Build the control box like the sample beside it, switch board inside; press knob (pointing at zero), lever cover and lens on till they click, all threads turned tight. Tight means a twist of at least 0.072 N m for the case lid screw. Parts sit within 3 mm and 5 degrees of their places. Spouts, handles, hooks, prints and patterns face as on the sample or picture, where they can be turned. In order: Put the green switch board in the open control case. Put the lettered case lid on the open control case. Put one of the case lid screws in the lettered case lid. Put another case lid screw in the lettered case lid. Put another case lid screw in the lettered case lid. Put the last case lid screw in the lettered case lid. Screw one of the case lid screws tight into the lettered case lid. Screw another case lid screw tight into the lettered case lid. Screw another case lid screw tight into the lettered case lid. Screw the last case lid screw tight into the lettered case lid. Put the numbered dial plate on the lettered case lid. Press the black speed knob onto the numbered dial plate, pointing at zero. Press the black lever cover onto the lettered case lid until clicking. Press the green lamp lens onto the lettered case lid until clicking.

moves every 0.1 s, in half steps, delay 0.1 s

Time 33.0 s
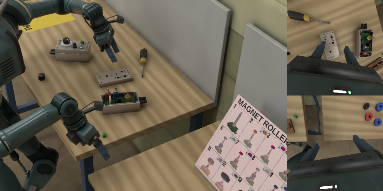C539 R468774515537593507565480427110e387735469 L477779659540592495490499400061e415752721

R499500498498500501500
hold
hold
R500504500500500500460
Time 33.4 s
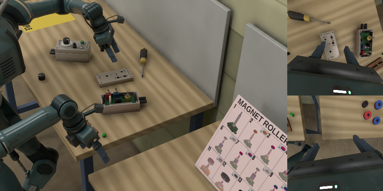C539 R468774514537593506565479427110e386735469 L477779659540592495490499400061e415752721

R500510500500500500460
R500514500500500500460
R500512500500500500460
R500512500500500500460
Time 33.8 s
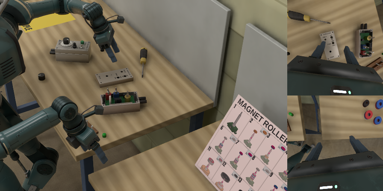C539 R468776514537593506565479427085e386735469 L477779659540592495490499400061e415752721

R500510500500500500460
R500506500500500500460
R500502500500500500460
R500500500500500500460
